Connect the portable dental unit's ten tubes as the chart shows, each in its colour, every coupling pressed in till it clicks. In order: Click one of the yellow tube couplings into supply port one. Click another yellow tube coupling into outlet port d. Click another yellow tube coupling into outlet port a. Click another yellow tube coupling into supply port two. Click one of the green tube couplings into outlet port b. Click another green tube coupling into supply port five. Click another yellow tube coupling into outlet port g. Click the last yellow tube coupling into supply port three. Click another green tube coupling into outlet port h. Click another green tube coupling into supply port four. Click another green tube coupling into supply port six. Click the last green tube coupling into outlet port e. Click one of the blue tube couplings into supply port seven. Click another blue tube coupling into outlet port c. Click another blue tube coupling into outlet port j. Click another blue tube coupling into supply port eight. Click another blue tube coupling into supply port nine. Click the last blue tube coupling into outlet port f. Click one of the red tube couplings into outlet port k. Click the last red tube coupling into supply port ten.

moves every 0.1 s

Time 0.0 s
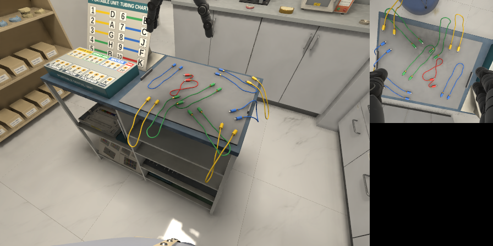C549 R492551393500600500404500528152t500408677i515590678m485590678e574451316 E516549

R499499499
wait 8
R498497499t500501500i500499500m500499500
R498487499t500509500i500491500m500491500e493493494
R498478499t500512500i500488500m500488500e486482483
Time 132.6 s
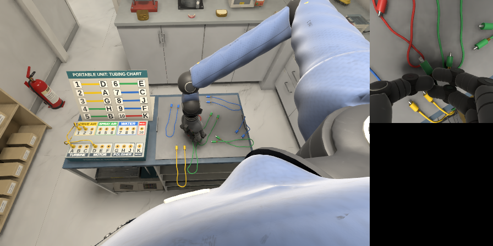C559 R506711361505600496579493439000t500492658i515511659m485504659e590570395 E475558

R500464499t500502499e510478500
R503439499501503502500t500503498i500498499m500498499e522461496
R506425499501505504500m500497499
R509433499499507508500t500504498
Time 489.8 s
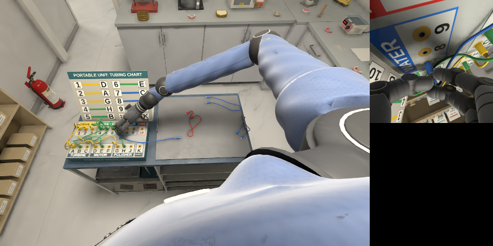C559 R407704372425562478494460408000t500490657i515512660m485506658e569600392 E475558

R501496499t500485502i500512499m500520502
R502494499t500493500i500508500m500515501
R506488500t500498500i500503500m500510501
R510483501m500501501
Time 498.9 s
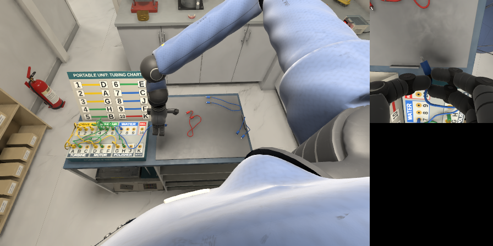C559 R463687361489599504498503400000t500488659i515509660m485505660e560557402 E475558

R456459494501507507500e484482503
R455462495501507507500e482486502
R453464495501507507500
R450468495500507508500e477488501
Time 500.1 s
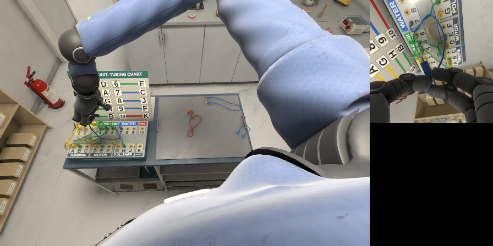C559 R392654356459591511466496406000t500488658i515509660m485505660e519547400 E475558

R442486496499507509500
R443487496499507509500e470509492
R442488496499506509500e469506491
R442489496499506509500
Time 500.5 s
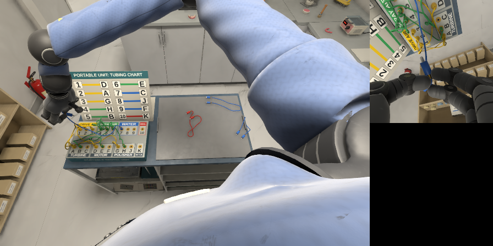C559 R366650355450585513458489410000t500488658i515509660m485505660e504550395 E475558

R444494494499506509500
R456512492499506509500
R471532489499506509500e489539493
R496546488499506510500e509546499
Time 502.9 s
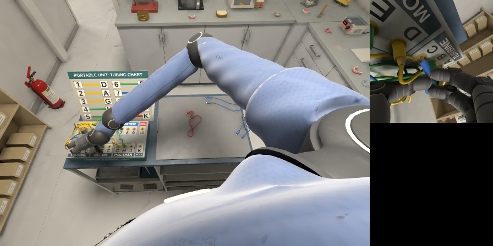C559 R364702346428567519447465423000t500489659i515508661m485505660e513600388 E475558

R501503499t500506496m500495497
R503502498t500507496i500493496m500494497
R504501498t500508495i500492496m500493496
R506501498t500509495i500491495m500492496
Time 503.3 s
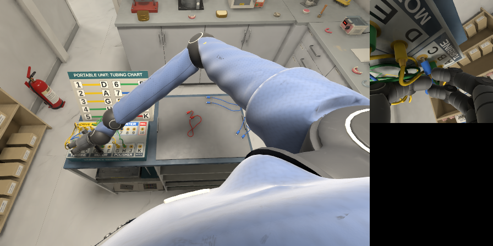C559 R365702345428567519447465423000t500489658i515509661m485505660e514600389 E475558

R507501497t500510494m500491495
R508501497i500490494
R508501497i500489494
R507502498t500511493i500488493m500490495e504498502
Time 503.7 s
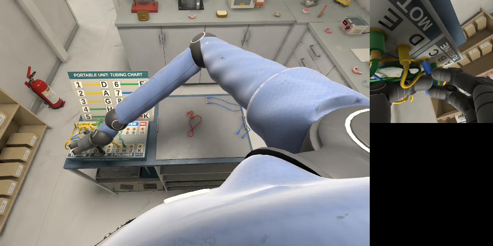C559 R367702345428567519447465423000t500490658i515509661m485505660e516600389 E475558

hold
hold
hold
R503504500
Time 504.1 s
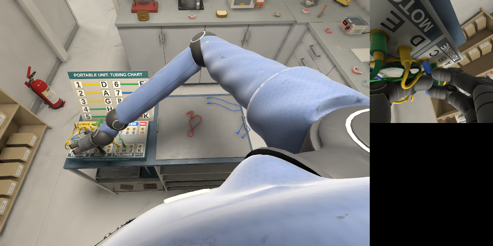C559 R368702345428567519447465423000t500490658i515510661m485505660e516600389 E475558

R504506500
R504508500
R503509499
R503510499
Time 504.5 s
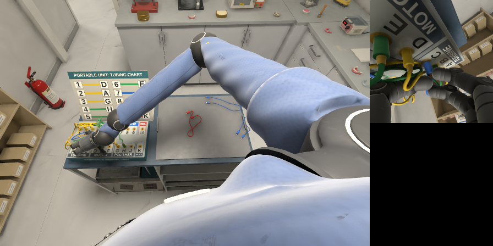C559 R368703345428567519447465423000t500490658i515510662m485505660e516600389 E475558

R503511499
R502508499
hold
hold
R503504498t500508494i500489493m500492495
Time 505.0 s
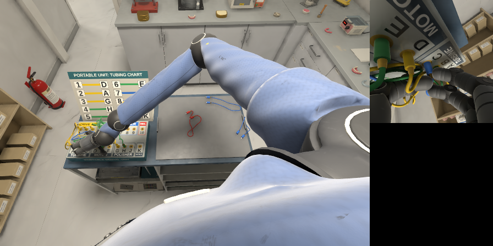C559 R368704346428567519447465423000t500491658i515510662m485505660e516601389 E475558

R503502498t500499498i500498496m500502498
R502500498t500489500i500509498m500514500
R502498498t500485502i500512499m500517501
R503496498t500484503i500513500m500518502
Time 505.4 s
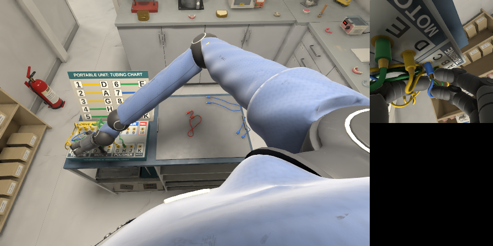C559 R369704345429567519447465423010t500483657i515516660m485514659e517601389 E475558

R503495498t500488502i500507500m500509501
R504492497t500493500m500503500e503494503
R505489497e504492504
R507486497e507492505
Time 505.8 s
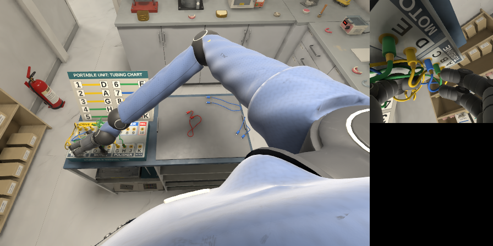C559 R371700344428567519447465423029t500471659i515523660m485523660e518599390 E475558

R509484496500500500500t500501500e509492505
R509485496e509492505
R506487497t500503499
R503493497t500504499
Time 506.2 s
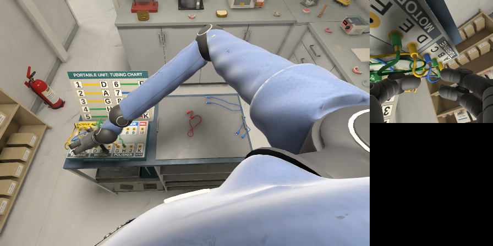C559 R374694343428567519447465423029t500472659i515523660m485523660e521595392 E475558

Rt500504499
R499500499
R499499499
R501498500
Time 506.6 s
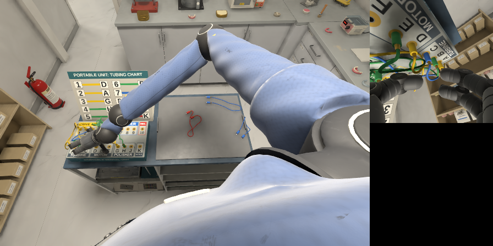C559 R374694343428567519447465423025t500476658i515523660m485523660e521595392 E475558

R511494504499501500500
R523489508498502499500
R536488510495504498500e535488509
R546490512492506496500e541486509
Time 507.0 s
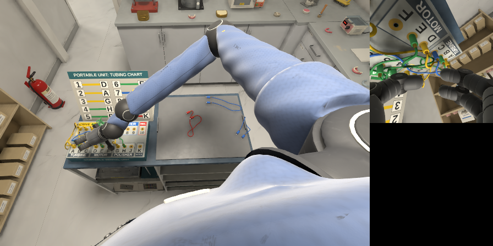C559 R384691347430569519444463426025t500476658i515523660m485523660e532592395 E475558

R552493513490508495500e547488507
R556496512490509495500e551489505
R559498511490510495500e551487503
R559499511490510495500e552485502
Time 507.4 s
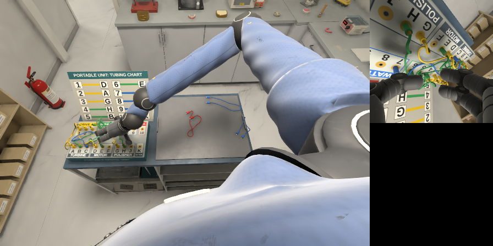C559 R409689353437576517432457441025t500476658i515523660m485523660e553587397 E475558

R559500511490510494500e551485500
R559500511490510494500e550484497
R559499511491510494500e550483495
R559499511491511494500e550483493
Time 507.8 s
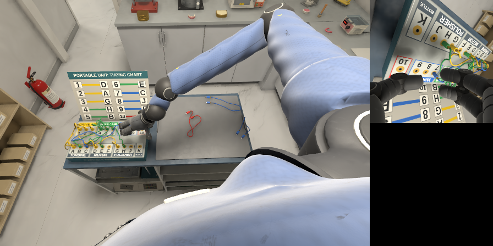C559 R436689358445582515421455458025t500476658i515523660m485523660e576581396 E475558

R559500510491511494500e549482491
R559500510492511493500e549482490
R559501510492511493500e550484487
R559503510492511494500e550485483
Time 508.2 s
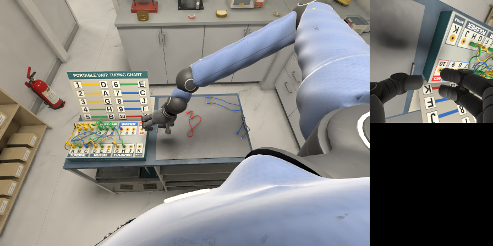C559 R462690364455588513412458478025t500476658i515523660m485523660e597574391 E475558

R560505509493511494500e547485481
R560506508493512493500
R559507508493512493500
R559507508493512493500e543488477
